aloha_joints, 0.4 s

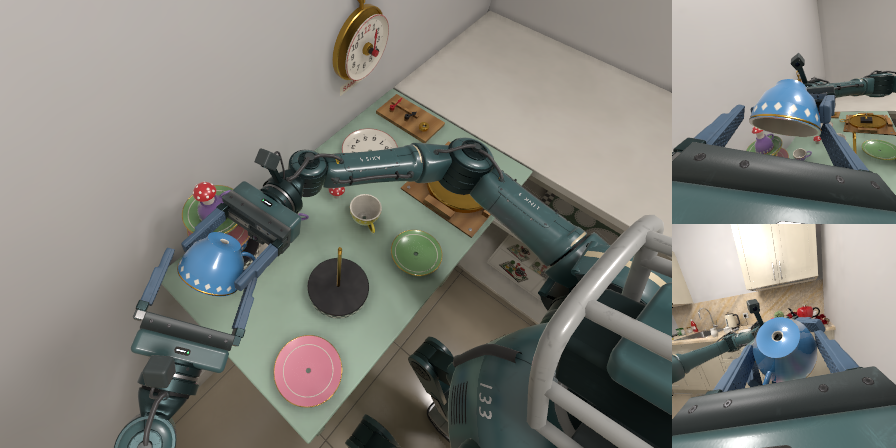R joints 93 11 -80 70 -3 40 -86, 493 178 1136, -16 98 12, 99 16 7, 83. L joints 78 76 -64 113 -15 24 -94, 493 193 1125, 51 -86 10, -75 -49 -45, 105. Torso joints 265. Base. Camera 229 232 1608, 34 -38 -86, -73 -68 1
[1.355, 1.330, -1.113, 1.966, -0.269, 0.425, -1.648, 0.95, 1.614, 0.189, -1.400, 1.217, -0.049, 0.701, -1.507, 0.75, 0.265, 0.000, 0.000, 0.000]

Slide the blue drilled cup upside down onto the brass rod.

[1.250, 1.471, -1.032, 1.987, -0.111, 0.527, -1.782, 0.95, 1.615, 0.189, -1.399, 1.217, -0.049, 0.701, -1.507, 0.66, 0.265, 0.000, 0.000, 0.000]
